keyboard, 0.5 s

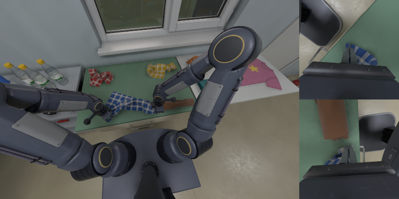R 55 648 283, 0 100 0, 14 0 -99, 3. L -274 649 225, 0 100 0, -76 0 64, 2. Base. Head -10 60. Camera 1432, 0 87 50, 100 0 0

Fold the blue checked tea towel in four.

R> a1 f1 x2 L> f1 s1 x2
